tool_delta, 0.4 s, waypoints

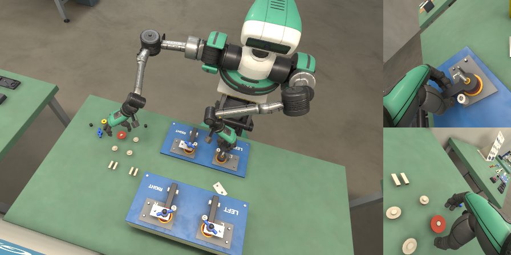R -271 945 542, 0 100 -1, -97 0 -25, 72, tips 15 3 124, 24 90 125, 6 90 125, -10 40 66, -21 39 60. L 238 949 482, 0 100 -2, -96 1 26, 16, tips 16 -30 124, 24 -61 125, 6 -62 125, -10 -43 56, -22 -41 51. Base. Camera 990, 7 85 52, 100 -8 0

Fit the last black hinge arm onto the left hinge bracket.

R501498514500500500489t500507500i500493500m500495500r500500500l500500500 L500500499500500500486t501494499i499504499m500502500r500500500l500500500 B500500500
